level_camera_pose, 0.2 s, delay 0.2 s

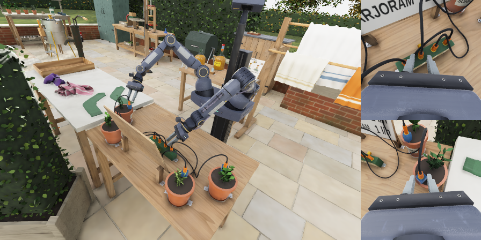R -304 579 1060, -23 70 -67, -95 0 32, 32. L -11 674 742, -69 71 -18, -24 1 97, 31. Base. Camera 759, 5 57 82, 100 -8 0
R424645515477570433405500532032 L497668436431571482476501597031 B500500500

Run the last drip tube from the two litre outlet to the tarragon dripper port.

R430629532 L514652441431571483476501597032
